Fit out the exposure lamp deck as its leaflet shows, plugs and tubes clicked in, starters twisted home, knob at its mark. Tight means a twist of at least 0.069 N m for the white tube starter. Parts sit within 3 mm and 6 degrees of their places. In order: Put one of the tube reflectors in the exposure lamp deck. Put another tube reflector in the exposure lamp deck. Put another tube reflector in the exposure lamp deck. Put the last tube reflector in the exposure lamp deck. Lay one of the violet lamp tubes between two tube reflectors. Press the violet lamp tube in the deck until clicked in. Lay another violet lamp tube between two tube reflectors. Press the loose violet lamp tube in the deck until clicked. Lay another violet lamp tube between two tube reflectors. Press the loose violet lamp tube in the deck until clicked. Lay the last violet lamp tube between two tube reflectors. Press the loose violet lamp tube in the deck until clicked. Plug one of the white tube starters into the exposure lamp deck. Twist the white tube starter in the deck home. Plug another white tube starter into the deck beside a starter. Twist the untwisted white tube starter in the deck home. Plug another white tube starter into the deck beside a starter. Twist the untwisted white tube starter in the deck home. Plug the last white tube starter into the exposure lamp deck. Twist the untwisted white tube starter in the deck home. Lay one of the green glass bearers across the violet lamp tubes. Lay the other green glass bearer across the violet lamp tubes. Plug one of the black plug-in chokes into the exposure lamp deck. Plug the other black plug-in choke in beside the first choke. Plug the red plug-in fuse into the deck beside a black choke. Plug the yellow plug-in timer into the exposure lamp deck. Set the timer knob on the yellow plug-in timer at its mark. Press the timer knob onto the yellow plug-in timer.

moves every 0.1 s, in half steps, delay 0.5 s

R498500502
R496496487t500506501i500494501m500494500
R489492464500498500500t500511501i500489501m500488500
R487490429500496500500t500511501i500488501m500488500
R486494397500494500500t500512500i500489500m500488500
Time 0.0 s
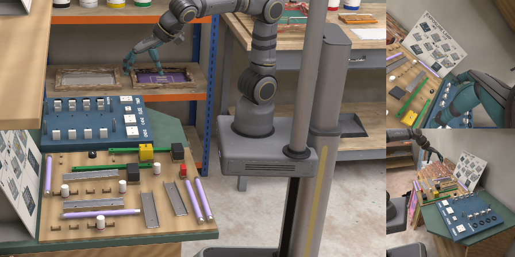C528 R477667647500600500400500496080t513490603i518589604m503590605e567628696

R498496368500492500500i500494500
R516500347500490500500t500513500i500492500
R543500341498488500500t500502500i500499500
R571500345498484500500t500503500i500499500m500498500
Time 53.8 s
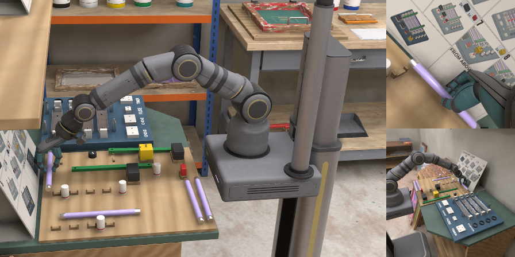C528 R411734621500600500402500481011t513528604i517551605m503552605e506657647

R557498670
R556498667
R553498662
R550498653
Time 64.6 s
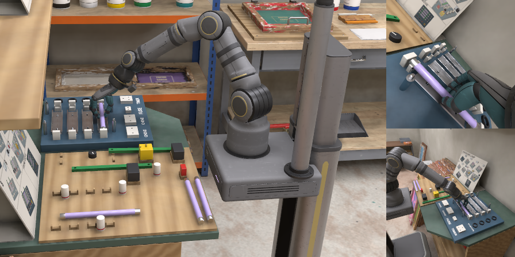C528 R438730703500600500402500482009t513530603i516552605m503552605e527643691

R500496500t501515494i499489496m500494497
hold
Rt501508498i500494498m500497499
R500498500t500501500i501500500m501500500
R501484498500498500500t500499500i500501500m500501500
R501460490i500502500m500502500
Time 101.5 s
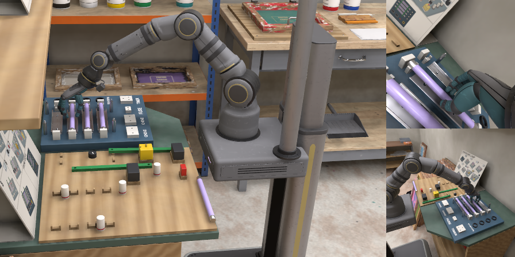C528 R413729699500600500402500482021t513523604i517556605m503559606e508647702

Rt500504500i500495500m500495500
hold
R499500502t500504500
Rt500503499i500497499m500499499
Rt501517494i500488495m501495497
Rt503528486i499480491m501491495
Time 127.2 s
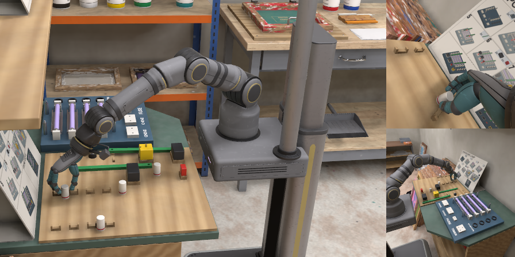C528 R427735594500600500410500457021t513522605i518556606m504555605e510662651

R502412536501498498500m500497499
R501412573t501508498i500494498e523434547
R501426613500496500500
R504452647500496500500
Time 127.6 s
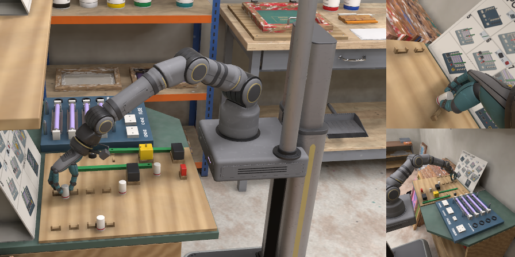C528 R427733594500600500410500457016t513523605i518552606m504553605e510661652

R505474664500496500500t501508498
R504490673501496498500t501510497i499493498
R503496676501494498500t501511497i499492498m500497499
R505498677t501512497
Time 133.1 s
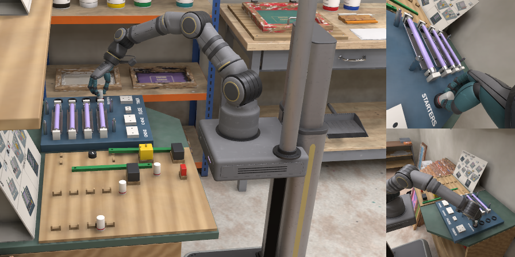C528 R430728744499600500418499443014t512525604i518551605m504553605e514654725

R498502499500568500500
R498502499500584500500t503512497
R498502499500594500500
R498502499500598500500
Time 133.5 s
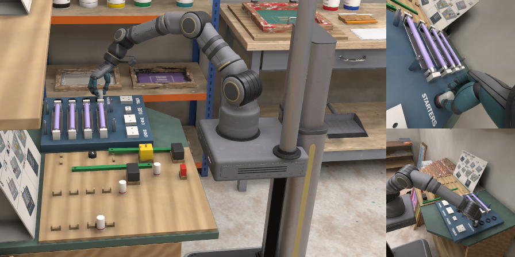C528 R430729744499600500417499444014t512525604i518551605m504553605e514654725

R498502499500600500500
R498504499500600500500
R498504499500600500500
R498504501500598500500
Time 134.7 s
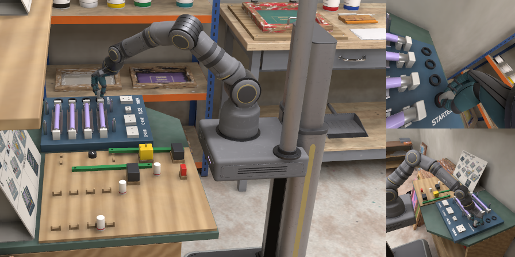C528 R430729745499600499436500577013t513526604i518551605m504552604e506648685

hold
hold
hold
hold
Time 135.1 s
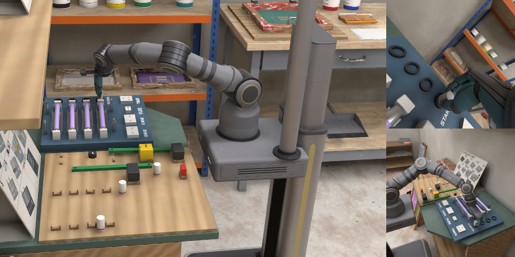C528 R429729745499600501483499599014t513525604i518551605m504552605e497666671

Rt501507499i500496499m500498500
R500498500500496500500t500499500i500499500m500499500
R502496501498472499500i500501500m500501500
R502496501498442499500t500498500i500502500m500502500
R504498501496410499500t500498500i500502500m500503500
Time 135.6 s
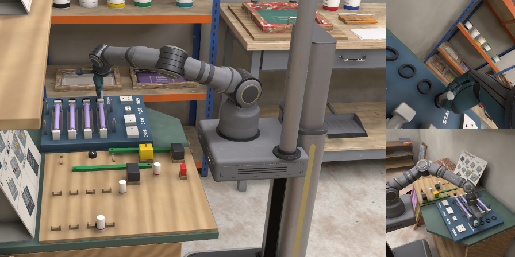C528 R429729745500600501488499599014t513525604i518551605m504552605e496667671

R504500499498388499500t500498500i500503500m500503500
R502500499498378499500t500495500i500506500m500505500
R501498496499376502500t500497500
R499492498501378502500i499504500
R499486498503380505500
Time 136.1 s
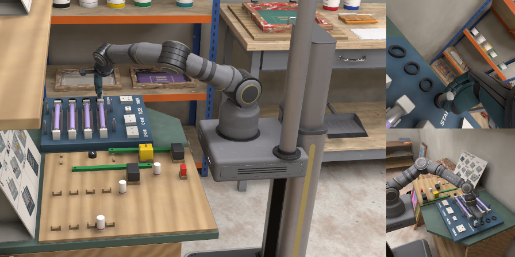C528 R429729745500600500464500593019t513522604i518553606m504555605e499660673

R498484499501378504500
R499488502499372504500e525526618
R499492502497376503500
R501496502497386503500
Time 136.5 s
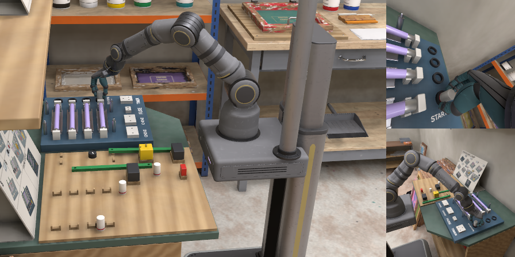C528 R430731744502600498418503557027t512519604i518559606m504559605e507647689

R501498502497416503500
R503500503498450501500
hold
hold
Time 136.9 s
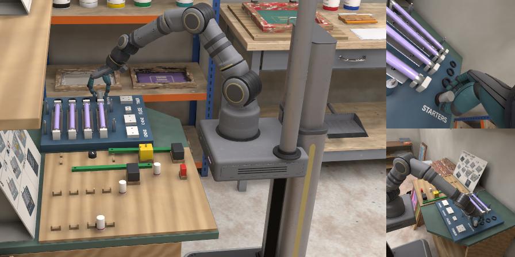C528 R430729744502600501400502493028t512519604i517560606m504560605e515645712

hold
hold
Rt500504500i500496500m500497500
R498502499t500506500i500494500m500495500
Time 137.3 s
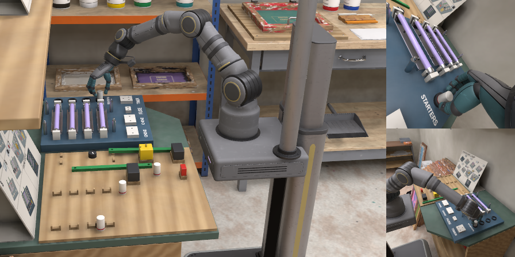C528 R430728745500600500414500450028t512519604i517560606m504560605e513652722

Ri500494500
Rt500505500i500494500m500495500
Rt501500500i500498500m499500500
R500500500500504500500t501508498i500494498m500498499
R500500500500524500500t501516495i500489496m500496498
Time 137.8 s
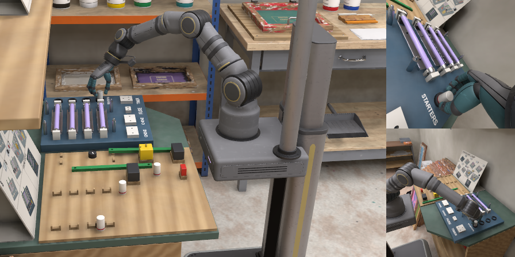C528 R431729745500600500414500449022t513522605i517557606m504557605e513653723

R500500500500548500500t502520493i499487495m500494498
R498500499500574500500m500495498
R498500499500592500500t502520493i499485495m500493498
R498500499500602500500t502520492
R498502501501606498500t502521492
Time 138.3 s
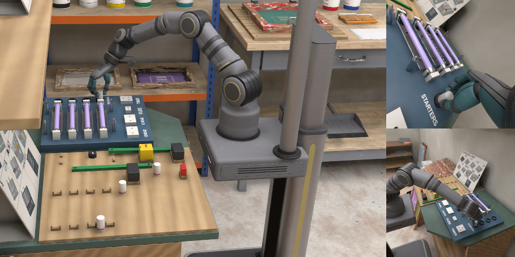C528 R430729745500600500413500450015t513525604i518553606m503554605e513652722

R498502501501606498500i499485494
R498502501500606500500t503523491i499484493m501492497
R499502502502608501500t504524490i499483493
R499502504502608501500t505523491i498485494
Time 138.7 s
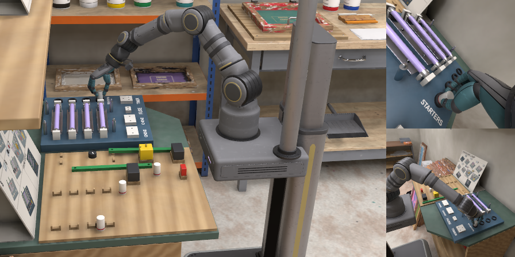C528 R430729744500600500402500481013t513526604i517552605m503553605e515647717

R499500504504608499500t506522492i497486495
R499498504504606499500t507520492i497487495m500492497
R501498504504598499500t508520492i499487495e443606404
R503498505504586499500t509519493i499489496m500493497
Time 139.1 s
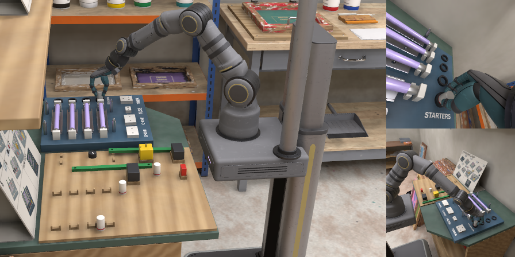C528 R430729744501600499411501545012t510527604i519551605m503553605e510644696

R503498505502560499500t511518494i499491496
Rt513517494i498493497
R505500504t515516495
Rt516516495i498494498
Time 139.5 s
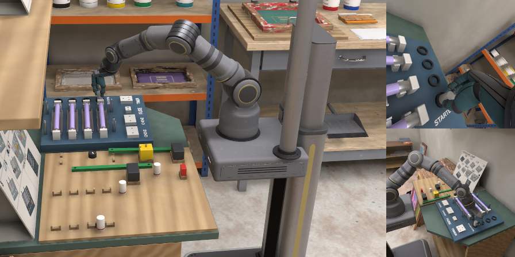C528 R429729744500600499451501587012t508527604i518550605m503554605e500657675

Rt514517494
Rt505517494i499492497m501490496
Rt497504499i500497499m500496499
R510500503t494491503i500501500m500501500
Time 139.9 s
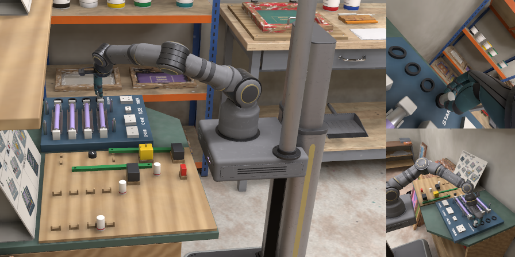C528 R429729744499600500479500598011t505527603i519548604m503554605e497664671

R509486498i500502500m500502500
R510462495t494490502i500503500m500503500
R510450466501492498500t495492501i500503500m500503500
R512458420501480498500t496495500i500502499m500503500
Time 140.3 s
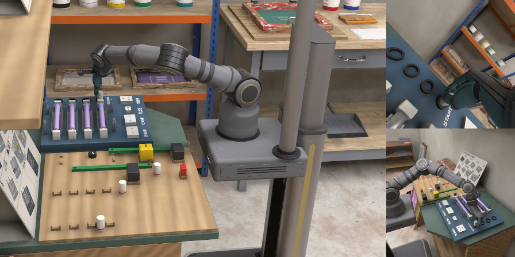C528 R428729745499600500481500598000t521538601i518547604m503553605e497665671

R513478372499468498500t498491501i500508500m500506500
R517492340499458498500t498492501i500509501m500504500
R523498327499452498500t498494501
R527500320500446500500
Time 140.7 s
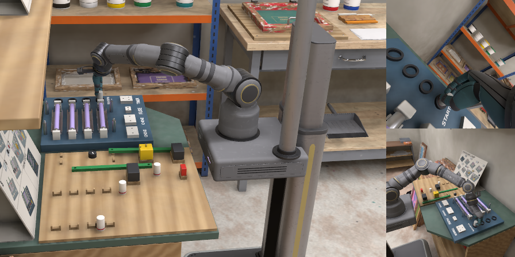C528 R429726744499600500481500598012t518528603i518551605m503556605e498663670

R532502319500442500500t499498500i500502500m501500500
R534500318500440500500t499499500
R540500320499438498500
R542500320499438498500
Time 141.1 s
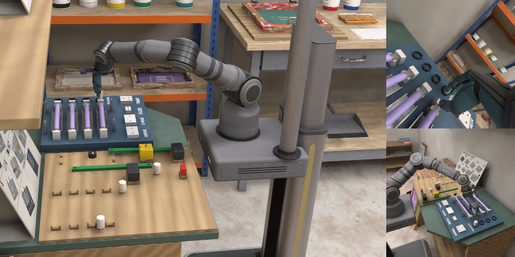C528 R431722725499600500465500594027t515520604i518558605m503561605e510655658

R545500322499436498500e592470486
R549500323501436498500e586476492
R551500323500436500500e577478500
R555500324498436499500e567480508
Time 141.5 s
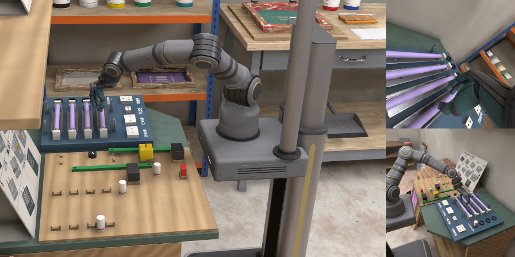C528 R435722699499600501440499580030t514518604i518561605m504561605e522650652

R557500325498438499500e556484509
R558500329499438498500
R558500336498444499500
R554500347498448499500
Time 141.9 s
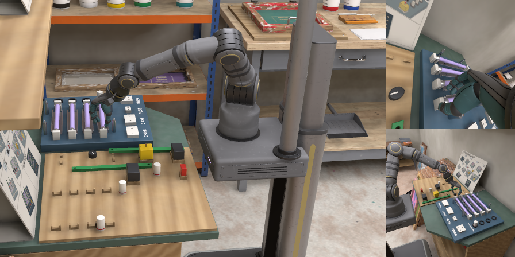C528 R442722670500600501416499555030t513518604i518561605m504561605e538644648

R552500363498456499500
R547498378500462500500
R543500394500470500500
R536500408500474500500
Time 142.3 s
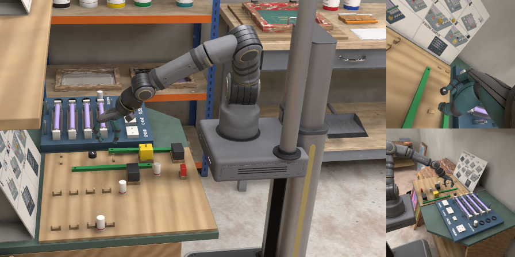C528 R451722641500600501402500522030t513518604i518561605m504561605e548642649

R528504427498482499500
R519514451498488499500
R510518474498494499500
hold
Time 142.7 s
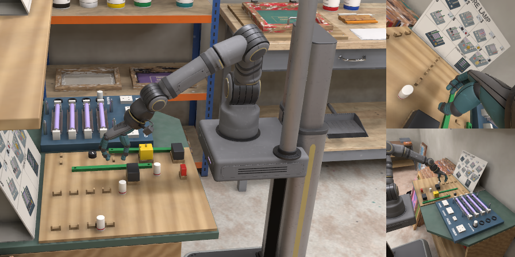C528 R460722618500600500400500496030t513518604i518561605m504561605e552642649

hold
hold
hold
hold
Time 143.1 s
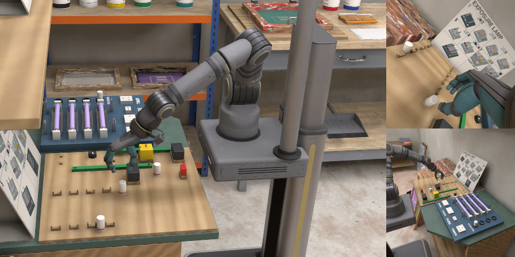C528 R466723604500600500401500484030t513518604i518561605m504561605e553643647

hold
hold
hold
hold
R499498504
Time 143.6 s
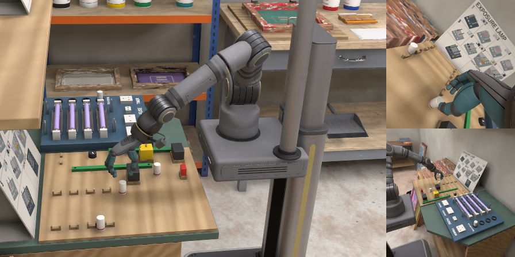C528 R466725603500600500402500483030t513518604i518561605m504561605e553644646

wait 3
R497514503
R497530503
R496544505
R499544504
R499538502
R499530502
hold
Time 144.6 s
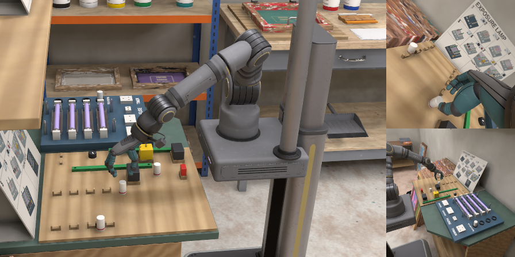C528 R466725603500600500402500482030t513518604i518561605m504561605e553644646

hold
hold
hold
hold
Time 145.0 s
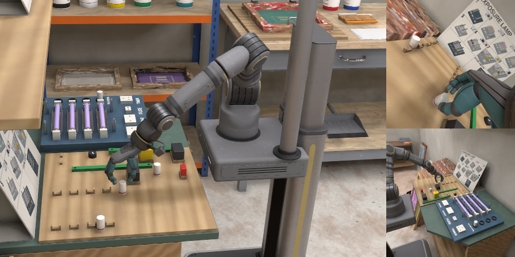C528 R466732603500600500402500483030t513518604i518561605m504561605e551646644

R499500502t500505500i500495500m500495500
R499502502i500490500m500490500
Rm500495500
Rt500504500i500496500m500495500
